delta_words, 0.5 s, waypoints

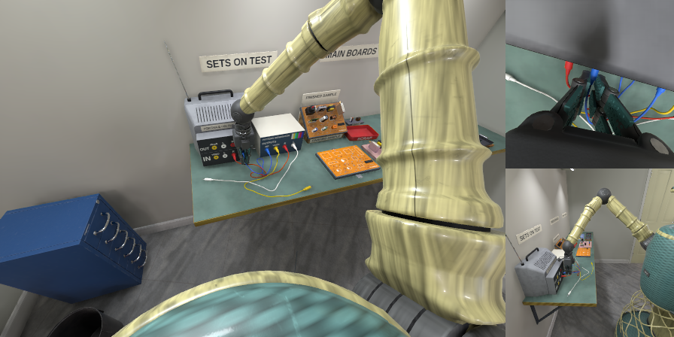R -38 550 626, -1 100 6, 97 0 23, 10. Camera 614, 0 70 71, 100 0 0

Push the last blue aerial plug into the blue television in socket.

R left 4 away 15 tipaway 0 close 10
